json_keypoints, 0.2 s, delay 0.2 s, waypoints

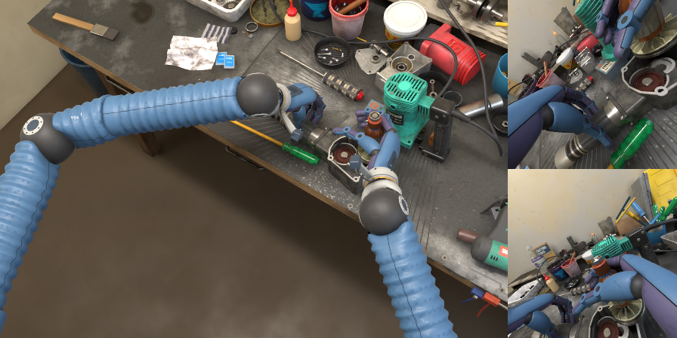R 904 -64 136, 30 89 -33, 95 -31 3, 46, tips 15 11 144, 23 72 143, 6 72 142, -11 73 138. L 899 53 37, -1 -5 -100, -99 14 1, 46, tips 15 -10 145, 23 -70 142, 6 -71 143, -11 -70 138. Camera 355 -340 1109, 32 35 -88, 58 -81 -11
{"right": {"points": [867.9, -170.6, 176.2, 873.2, -53.2, 135.3, 935.8, -73.8, 137.3], "thumb": [15.1, 10.9, 144.3], "index": [22.7, 71.8, 142.6], "middle": [5.8, 72.0, 142.4], "ring": [-10.9, 72.7, 137.8]}, "left": {"points": [900.1, 58.9, 157.0, 866.0, 57.2, 37.3, 931.1, 48.0, 37.0], "thumb": [14.5, -9.7, 144.5], "index": [22.8, -70.2, 142.4], "middle": [5.8, -70.7, 142.6], "ring": [-10.7, -69.9, 137.8]}}

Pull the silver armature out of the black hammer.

{"right": {"points": [865.5, -198.9, 169.8, 866.2, -79.7, 130.1, 936.5, -102.8, 131.1], "thumb": [15.0, 7.2, 144.3], "index": [22.8, 74.9, 142.6], "middle": [5.8, 75.5, 142.2], "ring": [-10.9, 76.2, 137.8]}, "left": {"points": [899.6, 58.2, 154.5, 873.9, 54.8, 34.7, 924.0, 48.4, 34.7], "thumb": [21.4, -65.8, 138.6], "index": [20.3, -41.1, 130.8], "middle": [5.5, -54.0, 137.0], "ring": [-9.8, -60.9, 134.8]}}
